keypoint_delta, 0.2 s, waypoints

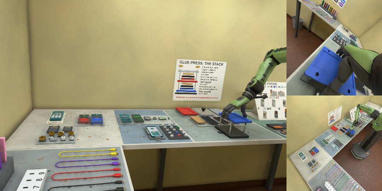R 573 387 1205, -5 100 -1, -97 -5 -24, 96, tips 15 -22 117, 21 118 116, 4 119 118, -13 117 116. Base. Camera 478, 2 23 97, 100 -7 0

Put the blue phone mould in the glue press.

R501500499502499503501501504t501519507i500490504m500494502r500499501 B500500500
